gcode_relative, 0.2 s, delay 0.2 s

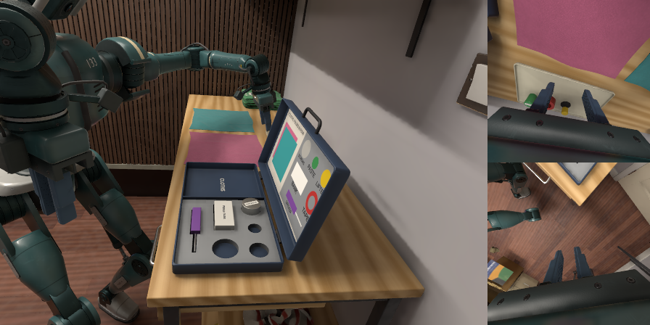R 442 -243 218, -1 -1 -100, 100 0 -1, 22. L 395 522 101, 21 17 -96, -65 76 -1, 54. Base. Camera 788 -405 474, -40 79 -47, 87 49 8

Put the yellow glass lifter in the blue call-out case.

T2 G91 G1 X31.5 Y33.4 Z-3.7 A0.1 B0.0 C3.6 S54.3
